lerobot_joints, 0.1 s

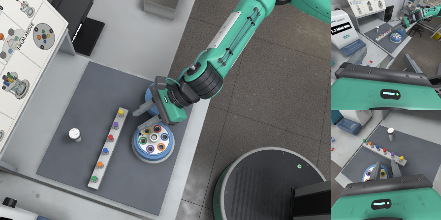R joints 74 32 -86 101 40 -50 -130, 694 -15 107, 64 43 -64, 55 -83 -1, 31. L joints 21 53 15 101 -73 87 -43, 560 427 268, 43 -80 -43, -88 -47 0, 110. Torso joints 691. Camera 629 253 909, 1 -36 -93, -97 -21 7
{"right_j1.pos": 74.3, "right_j2.pos": 31.7, "right_j3.pos": -85.9, "right_j4.pos": 101.2, "right_j5.pos": 40.3, "right_j6.pos": -49.9, "right_j7.pos": -130.3, "right_grip.pos": 28, "left_j1.pos": 21.0, "left_j2.pos": 52.5, "left_j3.pos": 15.2, "left_j4.pos": 100.6, "left_j5.pos": -73.1, "left_j6.pos": 87.2, "left_j7.pos": -43.4, "left_grip.pos": 100, "t1.pos": 690.6}

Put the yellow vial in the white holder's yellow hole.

{"right_j1.pos": 73.1, "right_j2.pos": 29.7, "right_j3.pos": -84.5, "right_j4.pos": 99.8, "right_j5.pos": 34.2, "right_j6.pos": -56.9, "right_j7.pos": -121.8, "right_grip.pos": 28, "left_j1.pos": 21.0, "left_j2.pos": 52.5, "left_j3.pos": 15.2, "left_j4.pos": 100.6, "left_j5.pos": -73.1, "left_j6.pos": 87.2, "left_j7.pos": -43.4, "left_grip.pos": 100, "t1.pos": 690.6}
